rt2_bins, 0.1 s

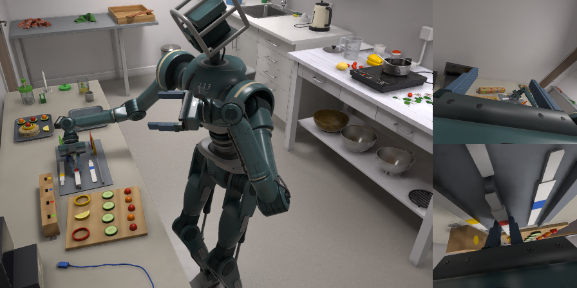R 468 -414 829, 19 60 -78, -95 30 0, 17. L 387 197 1331, 67 -74 -7, -69 -65 32, 110. Base. Camera 870 1055 1804, -54 -67 -51, -78 63 0

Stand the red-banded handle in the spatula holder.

0 128 128 133 128 128 128 255 128 128 128 128 128 128 0 128 128 128
